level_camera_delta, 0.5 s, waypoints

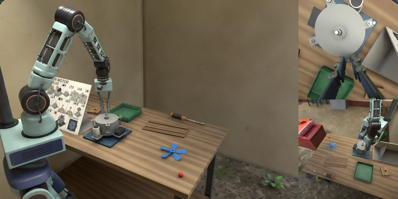R -258 613 1294, 0 100 0, -98 0 -21, 17. Base. Camera 742, 0 39 92, 100 0 0

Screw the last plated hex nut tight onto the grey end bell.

R500500500500397501500
